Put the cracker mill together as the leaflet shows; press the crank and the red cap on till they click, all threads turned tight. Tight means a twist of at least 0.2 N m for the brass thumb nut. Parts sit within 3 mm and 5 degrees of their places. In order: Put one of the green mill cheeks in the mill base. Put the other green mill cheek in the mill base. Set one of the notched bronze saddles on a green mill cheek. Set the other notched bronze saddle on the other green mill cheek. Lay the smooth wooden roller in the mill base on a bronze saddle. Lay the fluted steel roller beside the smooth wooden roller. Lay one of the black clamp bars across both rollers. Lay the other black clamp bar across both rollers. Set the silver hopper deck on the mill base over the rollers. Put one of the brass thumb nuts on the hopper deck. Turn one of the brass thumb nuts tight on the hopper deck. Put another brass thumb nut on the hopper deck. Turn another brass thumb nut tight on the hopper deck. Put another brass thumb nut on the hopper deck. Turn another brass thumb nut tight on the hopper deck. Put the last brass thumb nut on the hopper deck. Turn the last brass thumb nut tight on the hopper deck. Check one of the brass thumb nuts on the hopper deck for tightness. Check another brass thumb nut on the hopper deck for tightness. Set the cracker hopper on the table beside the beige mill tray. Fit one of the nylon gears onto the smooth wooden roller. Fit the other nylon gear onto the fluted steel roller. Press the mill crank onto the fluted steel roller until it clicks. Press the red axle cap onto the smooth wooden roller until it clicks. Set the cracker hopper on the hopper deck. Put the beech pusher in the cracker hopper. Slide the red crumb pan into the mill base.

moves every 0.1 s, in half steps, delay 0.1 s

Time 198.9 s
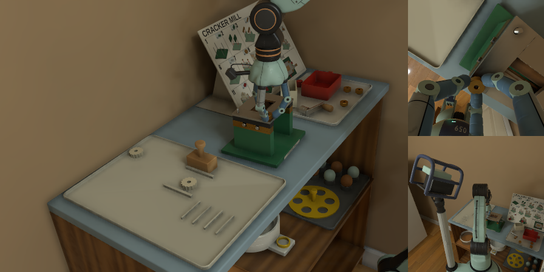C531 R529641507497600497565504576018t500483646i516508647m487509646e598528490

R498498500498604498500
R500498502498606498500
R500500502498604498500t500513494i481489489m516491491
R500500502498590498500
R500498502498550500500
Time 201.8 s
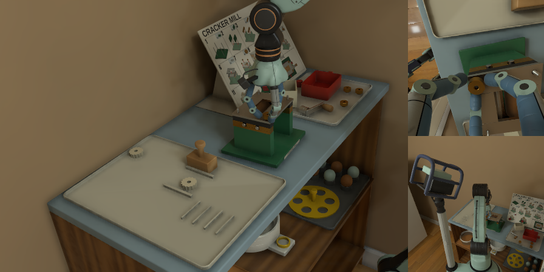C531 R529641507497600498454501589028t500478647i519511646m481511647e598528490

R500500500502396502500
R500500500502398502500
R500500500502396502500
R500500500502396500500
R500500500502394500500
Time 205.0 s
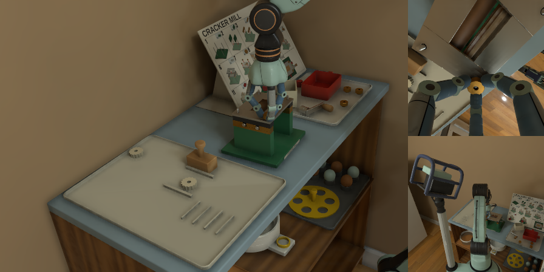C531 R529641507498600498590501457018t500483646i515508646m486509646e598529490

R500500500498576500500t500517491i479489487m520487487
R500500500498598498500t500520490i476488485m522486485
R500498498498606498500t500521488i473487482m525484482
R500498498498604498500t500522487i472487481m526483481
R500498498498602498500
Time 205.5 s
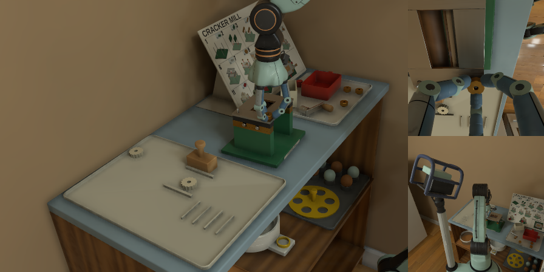C531 R529641507497600498525499403017t500483646i515507646m486509646e598528490

R498498498498592498500
R498498500498576500500
R500498500500566500500
R498498498500564500500
R498498500498562500500t500517491i477490486m522485485
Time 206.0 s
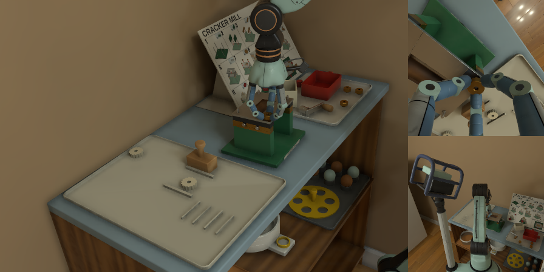C531 R529641507497600499453498412017t500484646i515508646m486509646e598528490

R500498500498562500500m521486486
R498498500498564498500t500520489i474488483m524484483
R498498500498562498500t500520490
R500498500498560500500t500516492i478491487m520486487
R500498500500560500500t500519490i476489485m523485484
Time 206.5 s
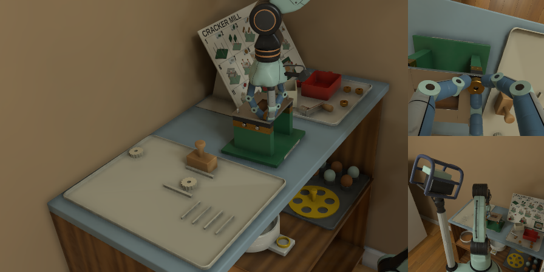C531 R529641507498600498412497453017t500483646i515508646m485509646e598529490

R500498500500564500500t500516492i479492488m519487488
R500498500498562500500
R500498500498562500500
R500500500498562498500
R500500500498562498500
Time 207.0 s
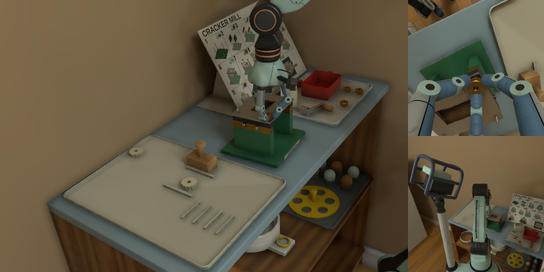C531 R529641507498600499400498505018t500483646i515508646m486509646e598529490

R500498500498562500500t500518491i476490485m521484485
R500498500498564500500t500520489i473488483m523482483
R500500500500564500500t500522487i471487480m525480480
R500500500500562498500t500522488
R500498498498562498500m522479481
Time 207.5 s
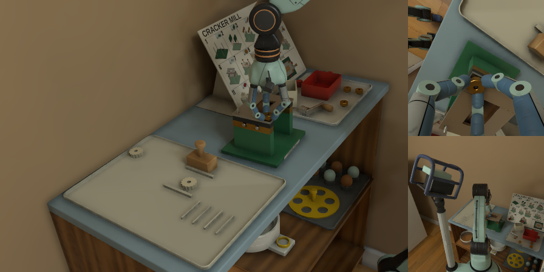C531 R529641507498600499424500565017t500483646i515508646m488511645e598529490

R500498498498548500500
R500498498500532500500
R500498498500524500500
R500498498500522500500m520477482
R500500500500498500500
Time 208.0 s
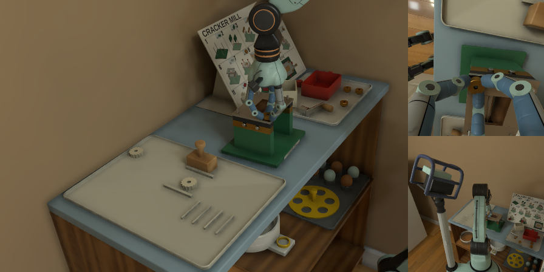C531 R529641507499600498448501586017t500483646i515508646m489511645e598529490

Ri471488480m520475481
hold
hold
hold
R500500498500514500500i472488481m520475481
R500500498500524500500
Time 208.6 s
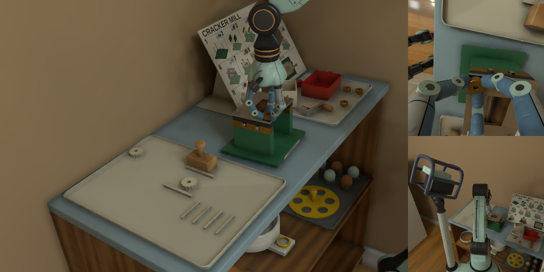C531 R529641507499600498445501583017t500483646i514508646m488510645e598529490

R500500498500518500500
hold
Rm519474481
R500500498500502500500
Rt500517491i478491487m518481486
Rt500506498i492497497m506493497
Rt500499500i501500500m499500500
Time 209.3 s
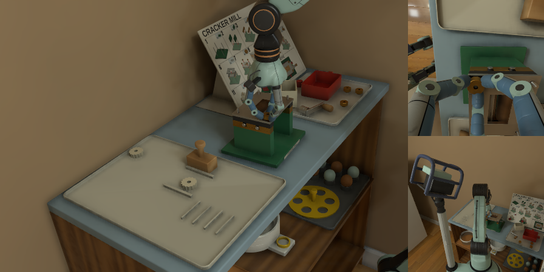C531 R529641507499600498454501589018t500483646i515508646m488511646e598529490

Rt500497500i502502500m497501500
Rt500496500i503502500m496501500
hold
Ri501501500
hold
Rm499499500
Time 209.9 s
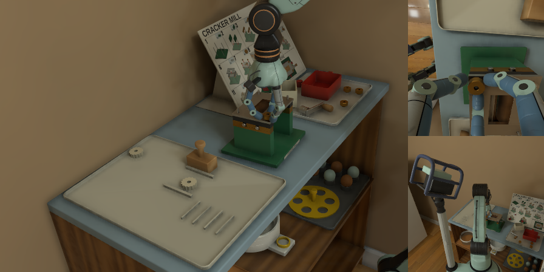C531 R529641507499600498454501589027t500478647i519511646m483512646e598529490

Rt500499500i501501500m498499500
Rm497499500
hold
Ri501500500
R500498500
R500492500
R502486502
R509482510500494500500
R519478521500488500500
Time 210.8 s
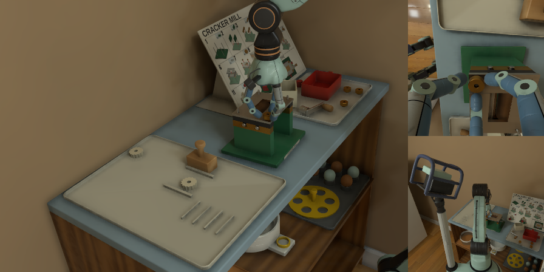C531 R529639507499600498454501589029t500477647i520511646m481512646e599528490

R536478537500478500500
R554482552500468500500
R568490568502458500500
R580496578502450498500
R583500583502448498500
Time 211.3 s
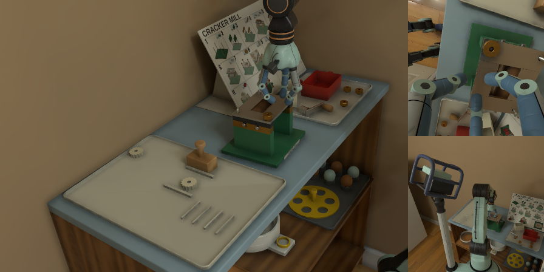C531 R543634521498600499430500571029t500477647i520511646m481512646e610523492

R583504583502448498500
R585510583502446498500
R582516581502448498500
R581526583502450498500
R580534580500452498500
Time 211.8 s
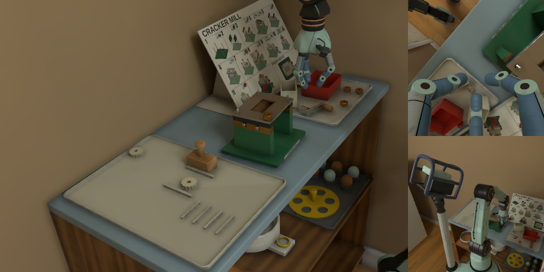C531 R566637543498600499404499529029t500477647i520511646m481512646e615522497

R578542578502450498500
R575550573502452498500
R573556571502454498500
R566558566502458498500
R556554554502466498500
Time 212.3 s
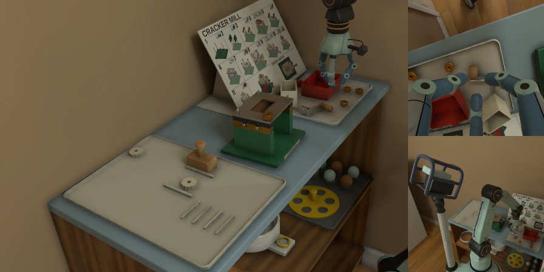C531 R587650564499600499401499484029t500477647i520511646m481512646e614527511

R542544541502476498500
R526532525502484498500
R512520512502492498500
R503510505
R500504502500500500500
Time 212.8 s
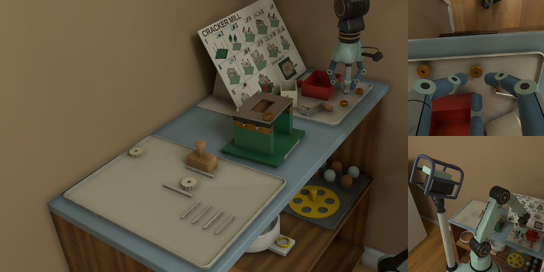C531 R595659572500600500406500467029t500477647i520511646m481512646e613531519

hold
hold
R500506500
R498512500
R498522498
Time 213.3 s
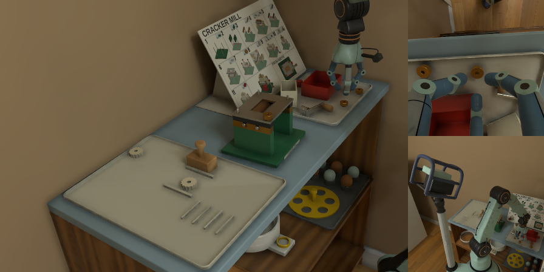C531 R595660572500600500406500467029t500477647i520511646m481512646e613532520

R498528498
R498530500
R498528500
R498526500
R500522498
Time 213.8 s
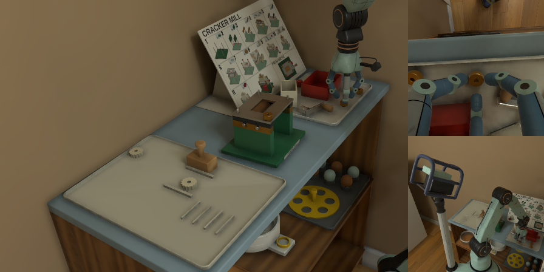C531 R594668572500600500406500467029t500477647i520511646m481512646e610535525

R500516498
R500510500
hold
hold
R500500500
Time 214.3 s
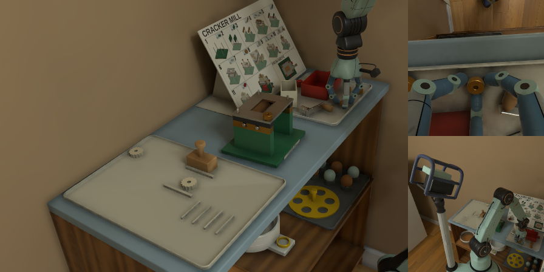C531 R594671572500600500406500467029t500477647i520511646m481512646e610537526

hold
Rt500505500i496498500m503497500
hold
Rt500505500i496498500
Rt500505500i496498500m503498500
Rt500500499i501500500m501499500
Rt500505497i494496497m506497497
Rt500510495i488493493m512494494
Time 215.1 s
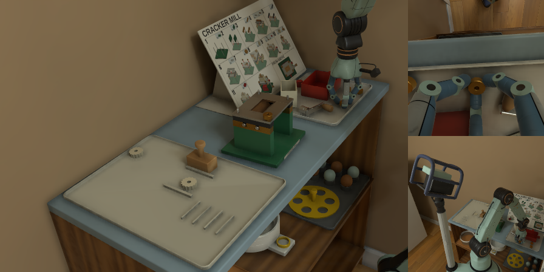C531 R594671572500600500406500467022t500482647i517510647m483509647e610537526

Rm511494494
Rm510494495
Rt500508497
hold
hold
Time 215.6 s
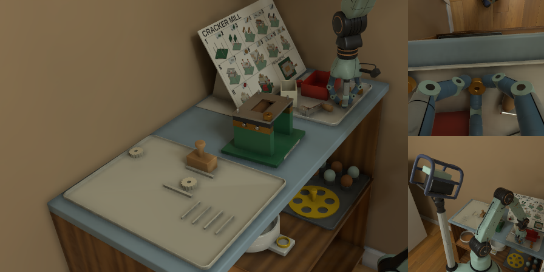C531 R594671572500600500406500467019t500483646i515509646m484509646e610537526

R500496500
R500490500
R500480500
R500470500
R500462500
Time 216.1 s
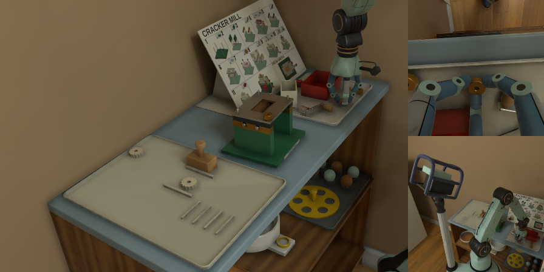C531 R594668572500600500406500467019t500483646i515509646m484509646e611534524

R500462500
R500470500
R500478500
hold
hold
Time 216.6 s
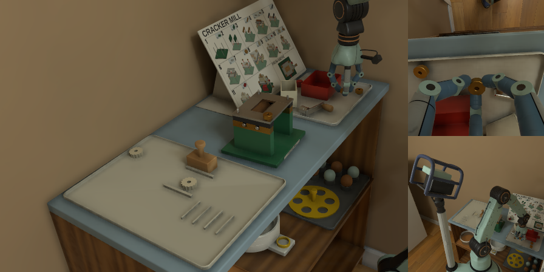C531 R594660571500600500406500467019t500483646i515509646m484509646e613531519

hold
R491490494500492500500
R478480486502482500500
R460466475502470500500
R443454464500460500500
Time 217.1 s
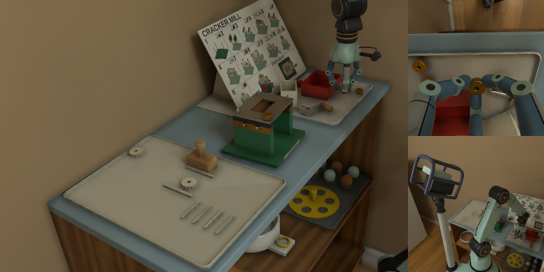C531 R591657569500600501409500459019t500483646i515509646m484509646e613529515

R425442453500448500500
R416436447500440500500t500509496i489493495m512495494
R412438445498436500500t500510495i488492494m513494493
R406444442498434500500t500512494i486491492m515493492
R402454441500432500500i484491491m515492492
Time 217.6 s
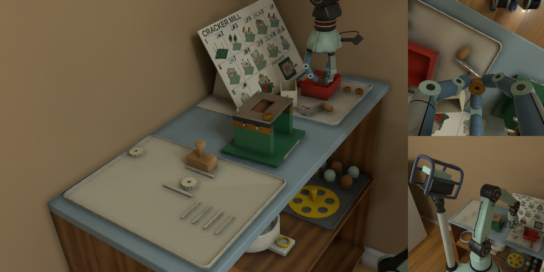C531 R569640556500600501444501417018t500484646i516509646m485509645e612525501

R401462439500428500500
R397472436498428502500m514491492
R399482436498428502500
R397492436498426500500
R394496433500424500500
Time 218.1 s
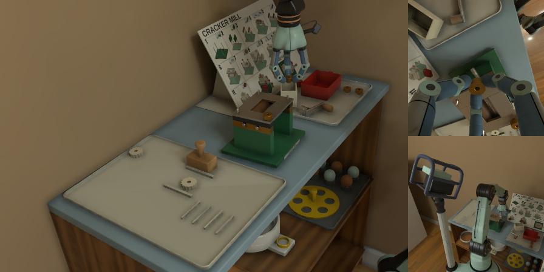C531 R541632539500600502509502400018t500484646i515509646m485509645e603527497

R396502434500426502500
R403504439498430502500
R412506445500438500500
R430506456500450500500
R456506472500468502500
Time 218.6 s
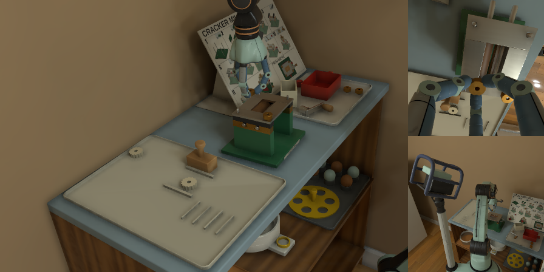C531 R515632522500600502568502426018t500484646i515509646m485509645e589535495

R476506486500482502500
R489504494t500509496i487493493m513493494
Rt500507497i489494495m510495495
hold
hold
